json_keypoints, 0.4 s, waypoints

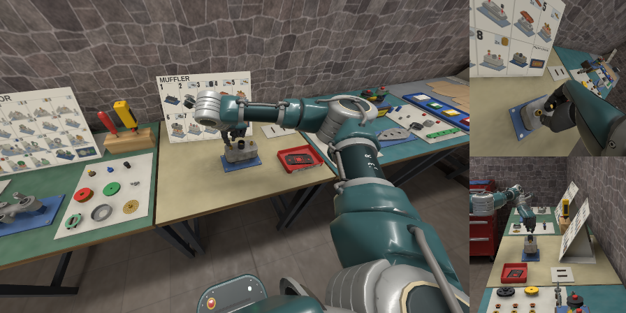R 559 -133 135, 0 0 -100, 61 -79 0, 8, tips 14 31 125, 15 62 126, 6 45 64, -10 41 57, -22 42 52. Base. Head -16 49. Camera 129 -25 549, 63 -18 -75, -28 -96 0
{"arm": {"points": [558.9, -133.1, 255.1, 550.9, -121.8, 135.1, 567.9, -143.7, 135.1], "thumb": [13.6, 30.7, 124.5], "index": [15.3, 62.0, 125.7], "middle": [6.5, 44.9, 64.3], "ring": [-10.0, 40.9, 57.1], "little": [-22.2, 42.0, 51.6]}, "base": [0.0, 0.0, 0.000], "head": [-0.280, 0.849]}

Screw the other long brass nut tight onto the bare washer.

{"arm": {"points": [559.2, -133.9, 256.4, 550.3, -121.5, 136.4, 568.9, -145.6, 136.4], "thumb": [14.5, 29.1, 124.5], "index": [15.6, 64.8, 125.7], "middle": [6.5, 45.0, 71.8], "ring": [-9.9, 41.9, 63.7], "little": [-21.0, 38.2, 57.2]}, "base": [-0.1, 0.0, 0.001], "head": [-0.279, 0.848]}
